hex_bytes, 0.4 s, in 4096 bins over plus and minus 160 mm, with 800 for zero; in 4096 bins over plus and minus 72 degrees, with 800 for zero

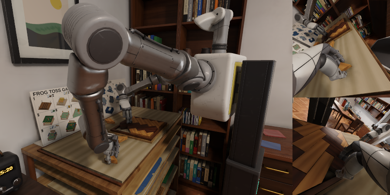R -125 392 1030, 1 100 -3, 33 -3 -94, 40, tips 14 22 134, 26 78 135, 7 78 135, -12 47 60. L -149 414 619, 1 100 3, -22 4 -97, 31, tips 15 -27 134, 26 -75 135, 7 -74 135, -11 -44 71. Base. Camera 449, 0 22 98, 100 -1 0

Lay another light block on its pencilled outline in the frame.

8008008008008008009487FC79880E80284480D80284580F800800800800800800800800800EFE80A7CE800800842800800844801800800800800800800
